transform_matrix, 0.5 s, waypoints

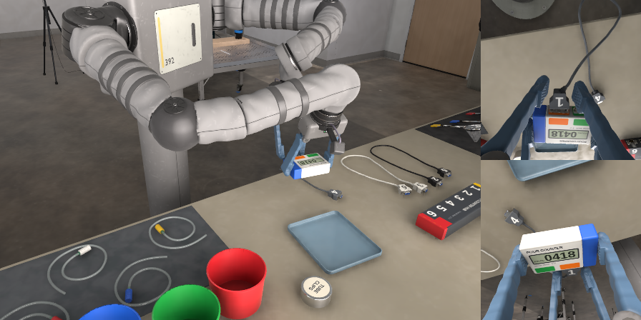R 513 -19 117, -27 21 -94, -61 -79 0, 103. L 446 22 117, 6 -3 -100, 69 73 2, 36. Camera 826 -817 596, -47 74 -49, 84 54 0
right matrix: 0.744 -0.612 -0.270 0.513 -0.575 -0.791 0.208 -0.019 -0.340 0.001 -0.940 0.117; gripper: 0.103
left matrix: -0.725 0.687 0.058 0.446 0.686 0.727 -0.032 0.022 -0.064 0.016 -0.998 0.117; gripper: 0.036

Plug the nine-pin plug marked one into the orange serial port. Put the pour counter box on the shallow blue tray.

right matrix: 0.728 -0.632 -0.264 0.526 -0.594 -0.775 0.215 -0.031 -0.341 0.000 -0.940 0.112; gripper: 0.093
left matrix: -0.725 0.687 0.058 0.423 0.686 0.727 -0.033 0.053 -0.065 0.016 -0.998 0.158
